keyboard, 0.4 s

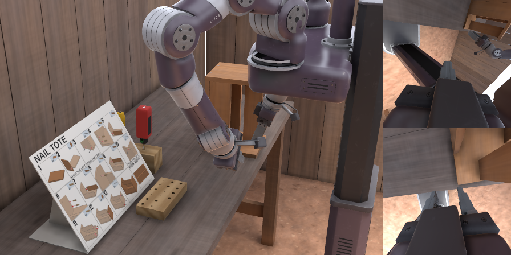R 229 795 1638, -31 95 9, 33 1 94, 50. L 121 656 1218, 33 64 69, 20 -76 62, 0. Base. Camera 1663, 0 42 91, 100 0 0

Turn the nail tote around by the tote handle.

R> d54 r6 w53 i4 j11 x4 L> d1
